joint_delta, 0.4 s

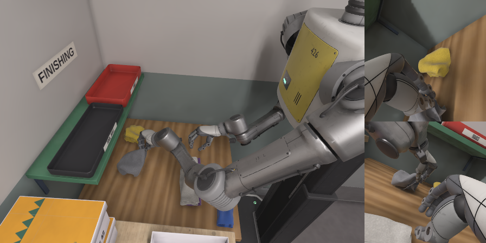R joints -24 15 -40 106 -56 -36 80, 391 -117 112, 37 16 -91, 92 -15 35, 26, tips 15 30 134, 25 72 135, 7 72 135, -11 72 131. L joints 42 12 -80 65 -8 -30 53, 641 -104 93, 34 0 -94, -60 77 -22, 0, tips 17 -41 135, 26 -53 135, 7 -54 137, -11 -51 131. Torso joints 938. Base. Camera 437 574 885, 3 -75 -66, -100 -8 4

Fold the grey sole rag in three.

R500500500500500500500501t500499500i500500500r500500501 L480551526646479395538500t503479492i496511496m499508496r500500500 B500500500
